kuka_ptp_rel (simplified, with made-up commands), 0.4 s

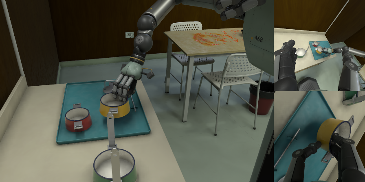R joints 98 73 -117 121 -36 -11 90, 528 -261 82, 45 36 -82, 63 53 57, 2, tips 0 -3 140, 23 23 146, 0 17 145, -23 26 146. L joints 117 72 -51 143 -67 16 -104, 412 130 531, 66 -62 -42, -50 -79 37, 126, tips 0 76 145, 23 -74 147, 0 -74 147, -23 -74 147. Torso joints 771. Base. Camera 700 544 565, -24 -84 -48, -96 27 0

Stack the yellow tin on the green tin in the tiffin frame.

R: PTP_REL {A1 9.48, A2 -7.22, A3 3.35, A4 3.26, A5 -9.54, A6 1.90, A7 13.33}
R: GRIP(0.3)
R: SET_middle({middle_x 0.0, middle_y -7.4, middle_z -2.0})
L: PTP_REL {A1 0.35, A2 -0.37, A3 0.08, A4 -0.38, A5 -0.36, A6 0.23, A7 0.06}
SET_torso({t1 -2.7})
